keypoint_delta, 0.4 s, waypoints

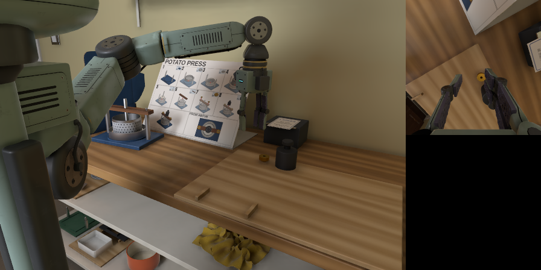R 137 237 786, -1 100 -1, 89 1 46, 47. Base. Camera 356, 0 33 94, 100 0 0

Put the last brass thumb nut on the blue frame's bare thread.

R538548480515501486491500518 B500500500
